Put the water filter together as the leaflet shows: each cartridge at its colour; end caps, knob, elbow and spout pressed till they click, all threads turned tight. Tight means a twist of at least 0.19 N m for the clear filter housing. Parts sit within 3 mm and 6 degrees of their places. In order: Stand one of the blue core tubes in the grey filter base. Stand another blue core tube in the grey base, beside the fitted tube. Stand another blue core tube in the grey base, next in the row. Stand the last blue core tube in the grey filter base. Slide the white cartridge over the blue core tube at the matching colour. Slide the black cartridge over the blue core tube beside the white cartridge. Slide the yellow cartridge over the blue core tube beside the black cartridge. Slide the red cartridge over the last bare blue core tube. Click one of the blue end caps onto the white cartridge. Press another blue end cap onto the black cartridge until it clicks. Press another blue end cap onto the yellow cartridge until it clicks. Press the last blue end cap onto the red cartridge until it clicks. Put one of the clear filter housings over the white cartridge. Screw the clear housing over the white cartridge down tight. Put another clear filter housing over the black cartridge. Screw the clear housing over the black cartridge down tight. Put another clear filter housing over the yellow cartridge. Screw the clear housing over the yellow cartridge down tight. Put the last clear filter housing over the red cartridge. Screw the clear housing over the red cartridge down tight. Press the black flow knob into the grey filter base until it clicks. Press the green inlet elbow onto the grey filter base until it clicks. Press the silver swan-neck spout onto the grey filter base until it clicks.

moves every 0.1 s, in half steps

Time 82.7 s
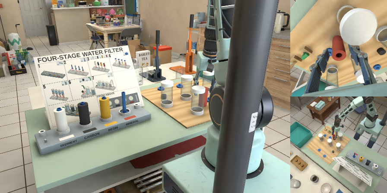C523 R564600493499597526400501494062e547478408

R500498500500500500465
hold
hold
hold
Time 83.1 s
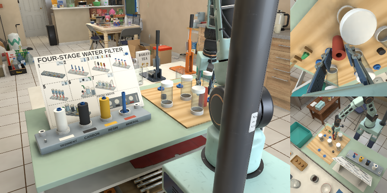C523 R564599493499597526400501494036e547478408

hold
hold
hold
hold
R500476502
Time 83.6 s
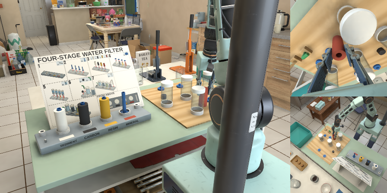C523 R564600493499597526400501494036e547478408

R498448502
R488420500500498500500
R474408500500496500500
R453408501500490500500
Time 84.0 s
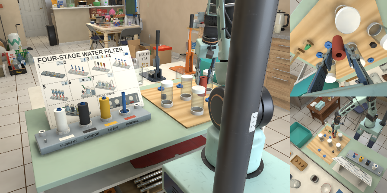C523 R561584494499596526400501492036e547475399

R433418502498486500500
R417436501498484500500
R407448502500482500500
R401458499500480500500
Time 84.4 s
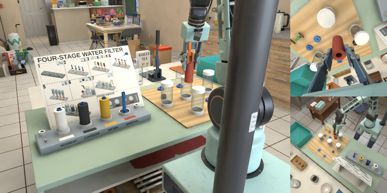C523 R544569494496597526402501481036e546473393

R400468493500478502500
R399476488500478502500
R398482482500478500500
R397486474500478500500
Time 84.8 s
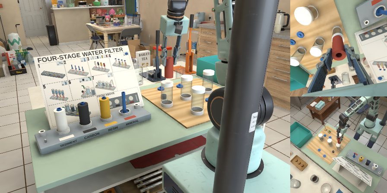C523 R524563492492597524406501467036e543473391

R400490468500478502500
R403496461500478502500
R406500455500478500500
R405504449500478500500
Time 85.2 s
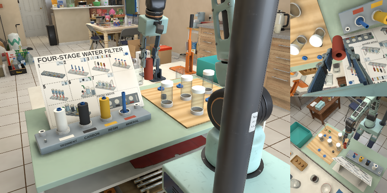C523 R500562483488597523414501449036e541472388

R411508446500478500500
R417512447500480502500
R427514450500482502500
R445516463500486500500
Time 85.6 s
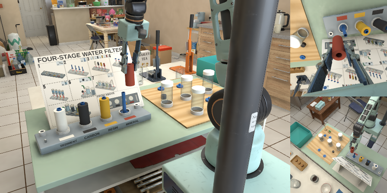C523 R482564472485597521422502437036e539472386

R464516474500490500500
R482510487
hold
hold
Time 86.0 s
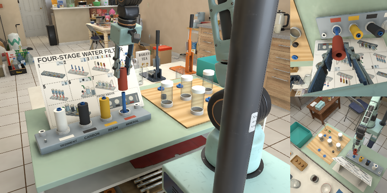C523 R476567468484597520425502434036e538472386

hold
hold
R502508500498500502500
R502518500
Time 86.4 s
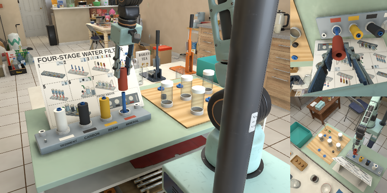C523 R477567468484597520425501434036e537473387

R500522502
R498522502
R500528500500498500500
R500536498
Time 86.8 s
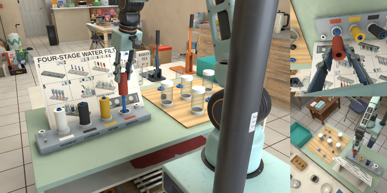C523 R477573468483597519426500433036e536473389

R500546500
R500552500
R500554500
R500554500
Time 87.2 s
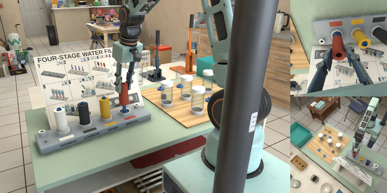C523 R477584468483597519426500433036e533474392

R500544500
R502534498
R500522500
R500516500
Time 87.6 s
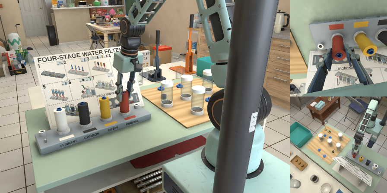C523 R477592468483597519426500433036e531476395

R500510500
hold
hold
R500502500500500500520
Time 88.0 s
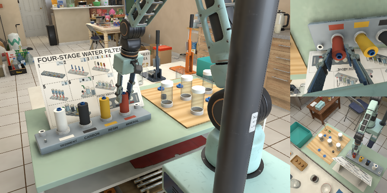C523 R477593468483597519426500433036e531476396

hold
hold
hold
hold
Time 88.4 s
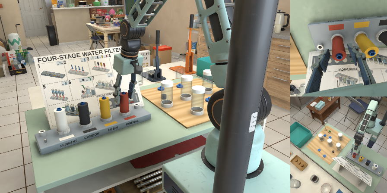C523 R477593468483597519426500433056e531476396

hold
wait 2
R502474500
R507448505498502500500
R527434522498506500500
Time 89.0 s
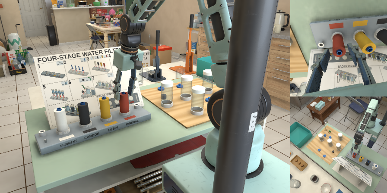C523 R477588469483597519425500433056e533475394

R548438546498510498495
R567458563496514497500
R576484572496516497489
R577502581496516497500
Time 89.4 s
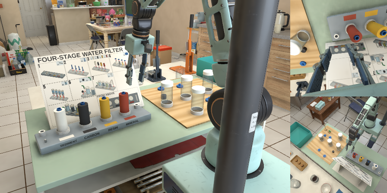C523 R491578481486597518419500441045e535475396

R570512582498516498494
R566520585498518498500
R561524588496518497494
R554528593496518497500
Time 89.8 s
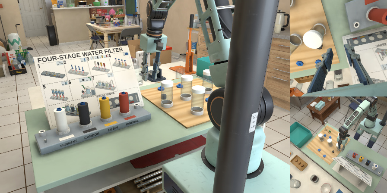C523 R504581497490598517413500451038e534481409

R548532594498518498500
R538534593498516498500
R534536596498516498500
R529540600498516498500
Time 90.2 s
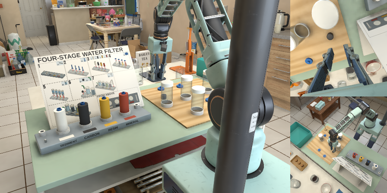C523 R514589521494599515407500464034e532494428

R525542599500516500500
R518542592500514500500
R514540581500512500500
R509536562500510500500
